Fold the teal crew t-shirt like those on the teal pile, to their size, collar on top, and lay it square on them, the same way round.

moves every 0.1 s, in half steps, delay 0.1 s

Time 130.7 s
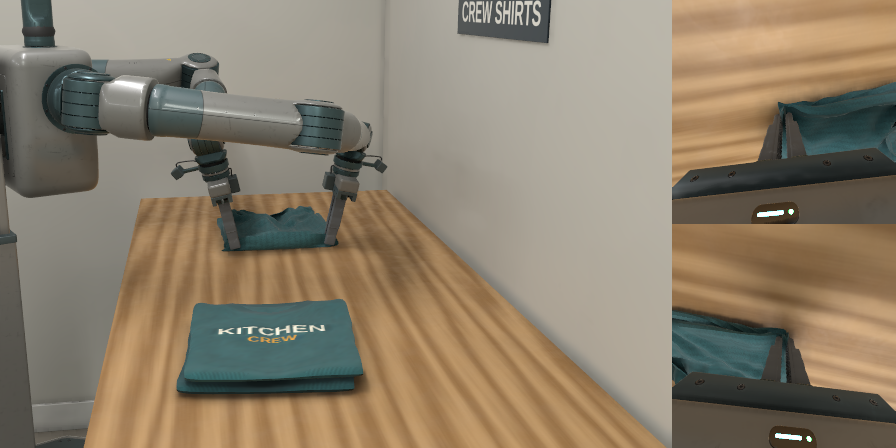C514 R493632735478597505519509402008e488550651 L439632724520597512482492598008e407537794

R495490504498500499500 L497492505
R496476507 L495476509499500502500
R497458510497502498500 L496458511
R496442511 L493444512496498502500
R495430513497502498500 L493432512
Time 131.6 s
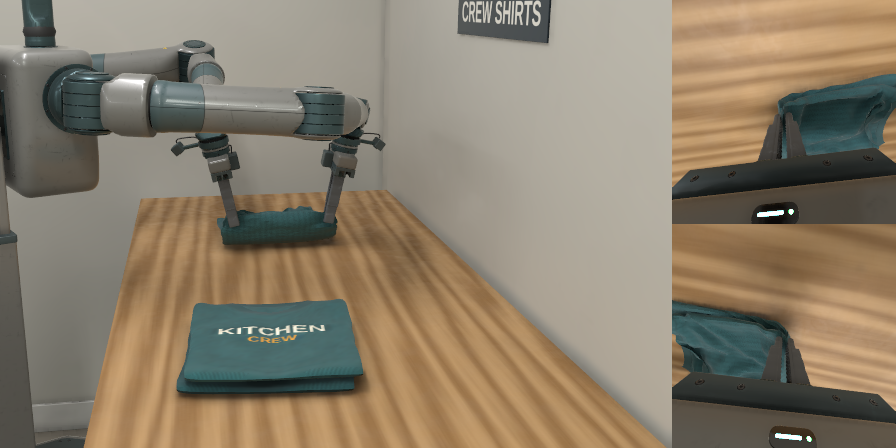C514 R493618738479598502518506402008e488543654 L438618728519598510481494598008e404529799

R492416528494500499500 L492418528496500500500e467446539
R491420530494500499500 L491420530496500500500e465448539
R490422529 L491422530496500500500
R490428532496500500500 L493428531496500500500
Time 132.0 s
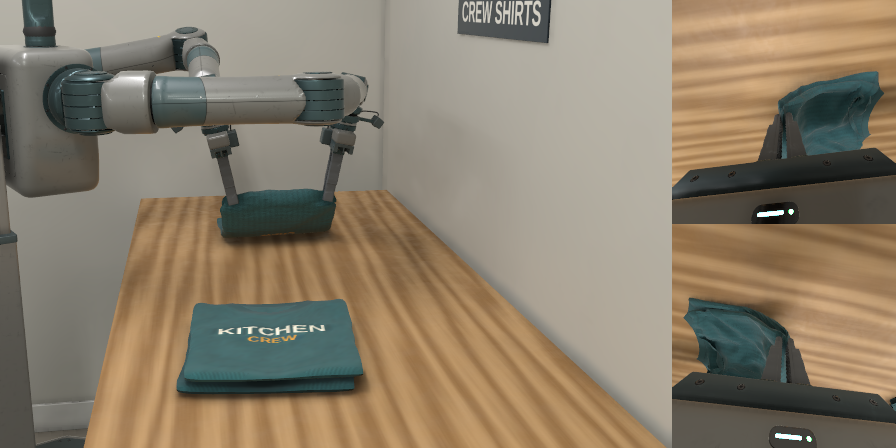C514 R492606742479598499518503402008e488537659 L437606732519598507481497598008e400521805

R491432530496500500500 L491434530496500500500
R491440530 L492442528496500500500
R492450525497500498500 L492450525
R493464519 L493466519
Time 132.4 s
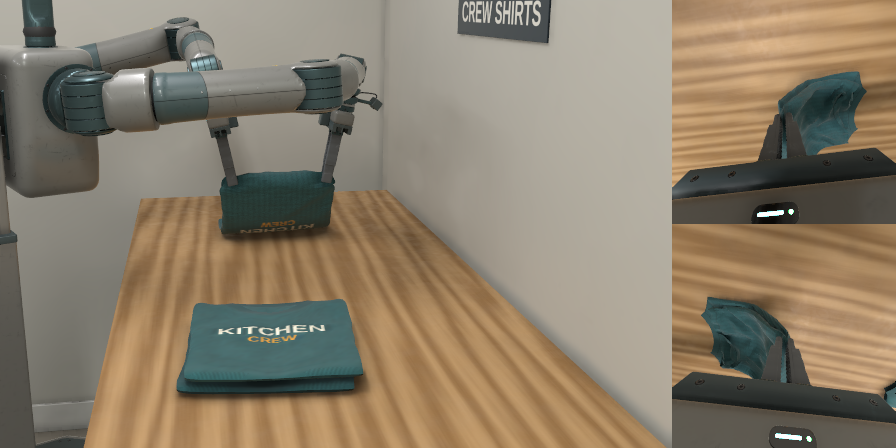C514 R491596747479598497518501402008e487531665 L436596736519598505481499598008e394515810

hold
hold
hold
hold
hold
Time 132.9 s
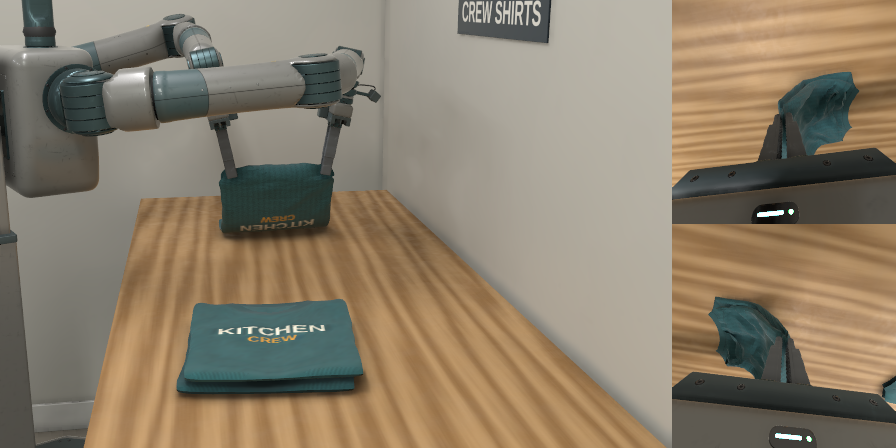C514 R491593749480598496518500402008e487529668 L436593738519598504481499598008e391513813

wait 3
R495484509e497488521 L494482506
R493470519 L492466514
R490454529 L489450522498500499500
R488444532 L486442527
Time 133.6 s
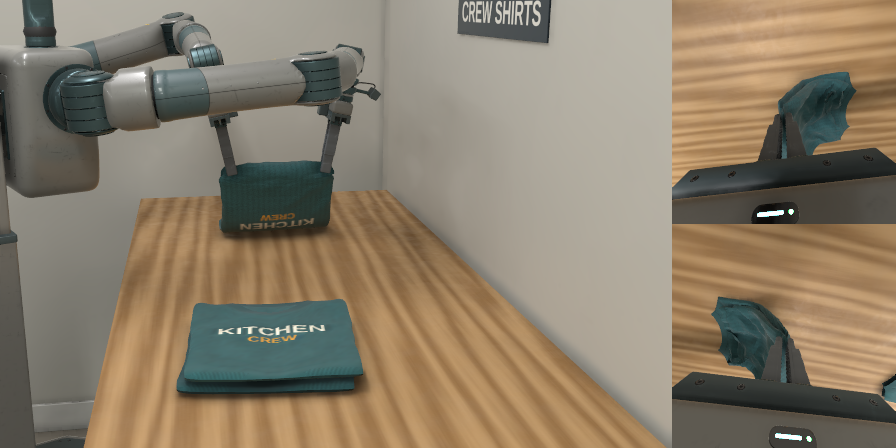C514 R490591750480598496518500402008e486528669 L436590739519598505481499598008e391512813

R486438536 L486436531
R485434537 L485432533
R485430537 L483428536
R482428538 L480424537e453458528
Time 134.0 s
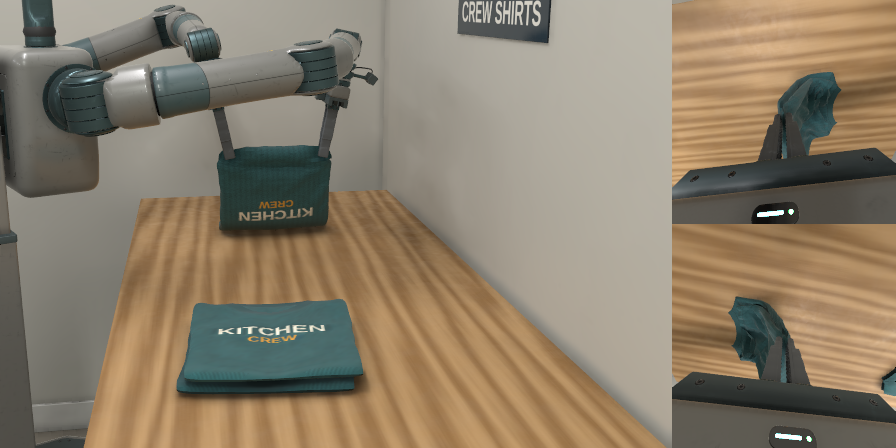C514 R489582756480598496518500402008e485523674 L434581744520598504481500598008e385507817

R482422538 L478420540
R479418539 L476418544501500498500
R477414538499500502500 L474416547
R476410537499502502500 L473412549501504498500
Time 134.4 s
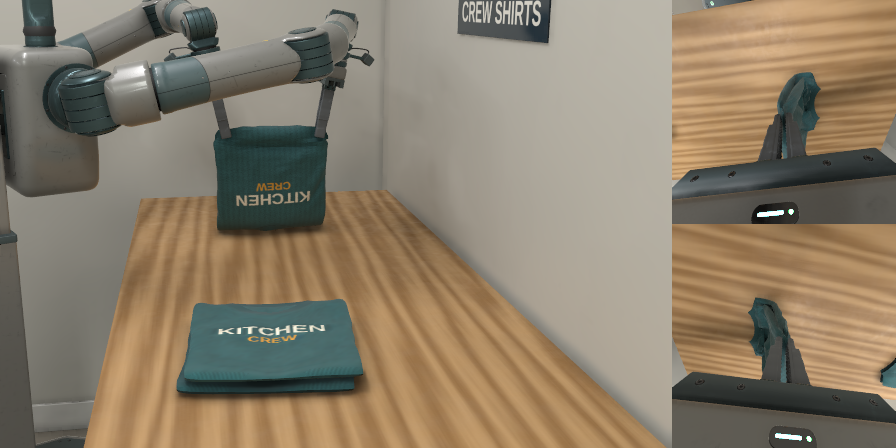C514 R486570761480598496518500402008e482517680 L431569750520598504481500598008e378500821

R472400535500506500500 L469406551500508500500
R469392533500512500500e462430545 L465400554500512500500
R463384531501518498500e456414542 L460396555500516500500
R460382527500520500500e452416537 L456394558500518500500
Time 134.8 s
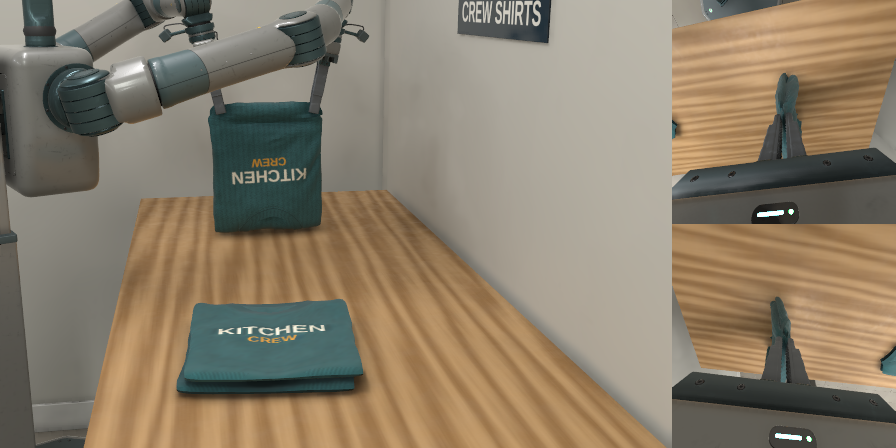C514 R483556767479598497515500401008e477510687 L427555758521598503485500599008e368495826

R456396523501522498500 L453404558500520500500
R453414516500524500500 L455416559502520501500
R452442511500528500500 L459440561502526501500
R453460505500534500500 L463458562502530501500
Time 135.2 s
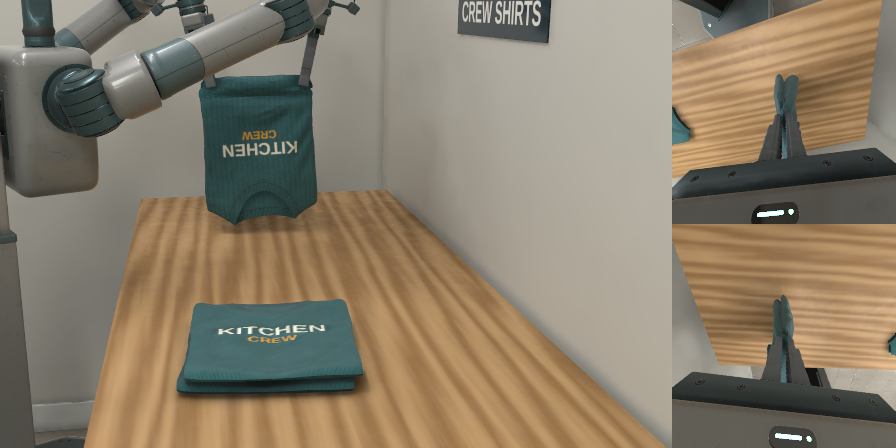C514 R476540771479598499503500400008e471498691 L420541767521598501496500600008e356491832

R451474501500538500500 L465472563500536500500
R452480499500540500500 L466480561500538500500
R447482499500540500500 L466484561500540500500
R445486498500540500500 L466486561502542501500e446534535
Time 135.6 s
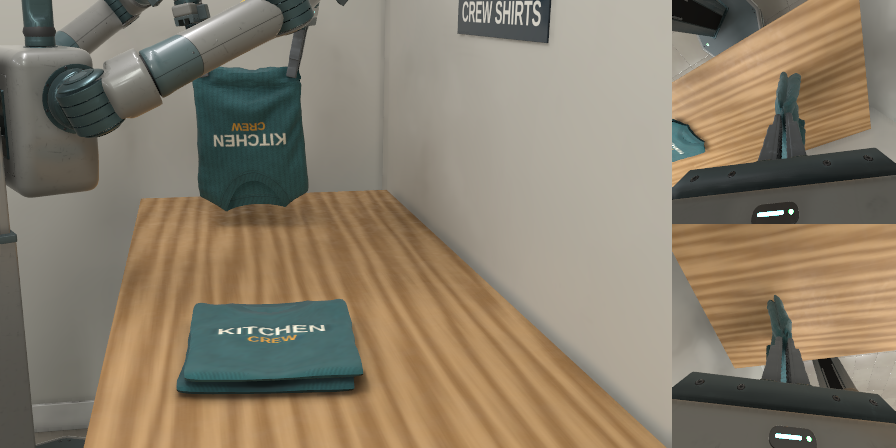C514 R469536771480598503484500401008e470493688 L415536777521598497514500599008e347495838

R444486497500540500500 L468486560502542501500
R445488495502540501500 L468488558502542501500
R444488492501540503500 L470488559500540500500
R444490492501538503500 L471490557500538500500
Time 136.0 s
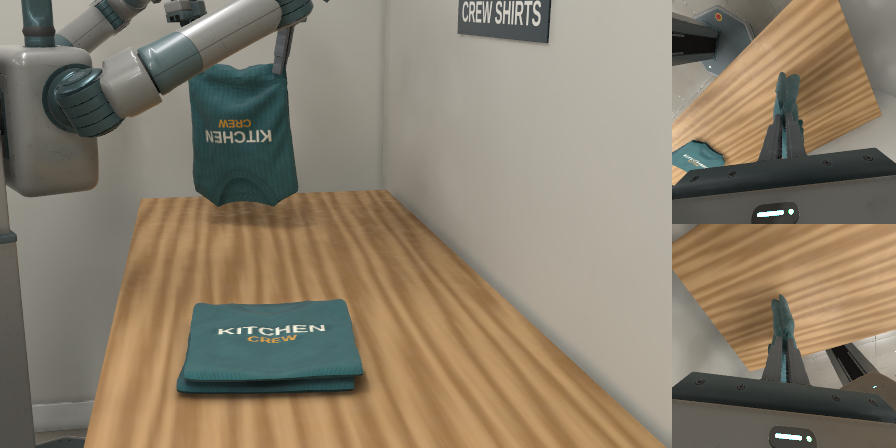C514 R461534771481598507464500407008e470490685 L411535787520598492535500594008e339500843

R442490491500538500500 L473490556500538500500
R441492493500536500500 L474492555502538501500
R442492491500536500500 L475492553502536501500
R443492489502534501500 L477492549502534501500e465514512
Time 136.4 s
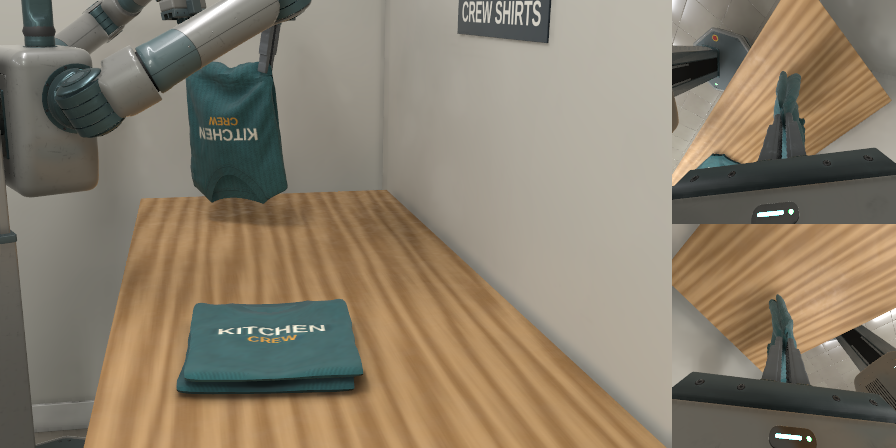C514 R452533771483598511446500416008e470487681 L407533796518598488553500585007e333505846

R446494489502532501500 L478494548500532500500e460504509
R446494489500530500500 L479494546500532500500e464500506
R446494489500530500500 L482494543500532500500e473506507
R448496490499528502500 L483496541503530499500e476504504
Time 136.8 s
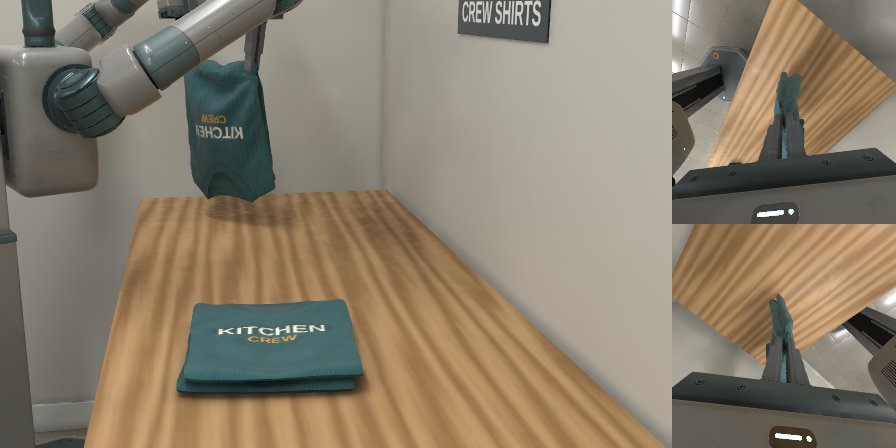C514 R444533770485598514432500426008e468483678 L403533804515598485567501574007e327506848

R451496489499526502500 L485496540503528499500e477500503
R455498489502526501500 L487498537503526499500e477498503
R456496488500524500500 L488496532500524500500e485502502
R461496488502520501500 L490496529500520500500e491506504
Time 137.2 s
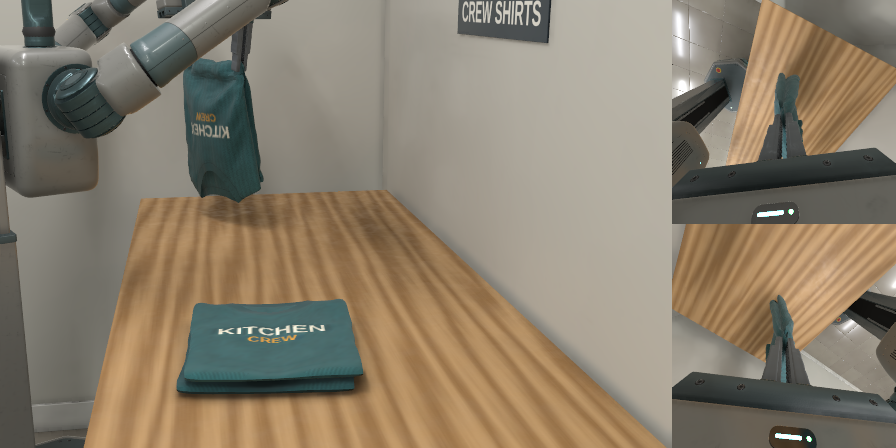C514 R437532769487598516423500437008e466479676 L401533810513598484577500563007e323506848

R471498490500514500500 L491498518500514500500
L496498511
R494498494500504500500
hold
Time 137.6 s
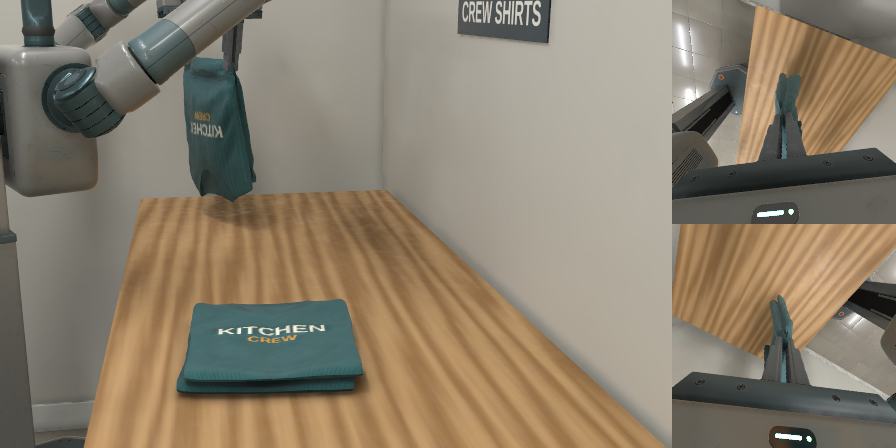C514 R432532768488598517418500442008e465476675 L400533814512598482582500557007e321507849

hold
hold
hold
R499498497
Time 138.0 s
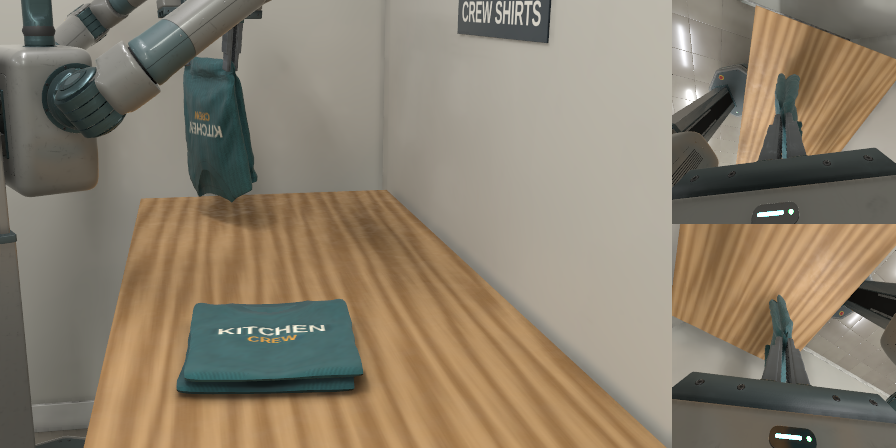C514 R432532768488598517418500443008e465476675 L400533814512598483582500557007e321507849

L500498496
R500498496 L501496494
hold
L501496494
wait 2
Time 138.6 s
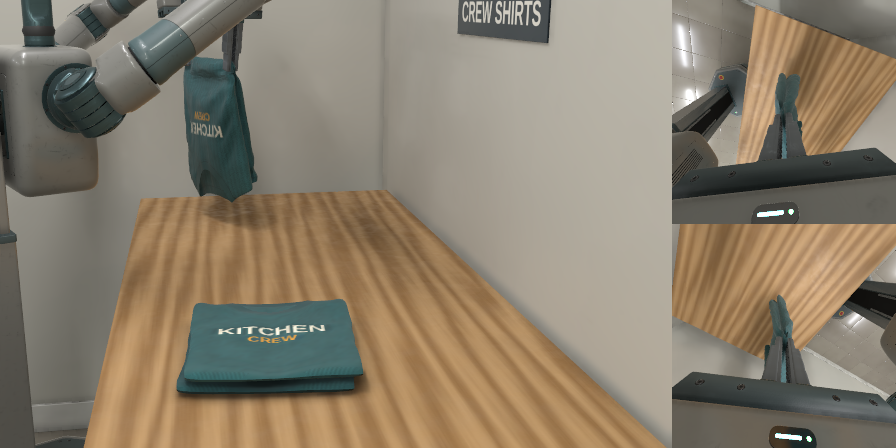C514 R433532768488598517418500443008e465476675 L400532813512598483582500557007e321507849

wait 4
B500497495
B501492486
B501486475
B502480466
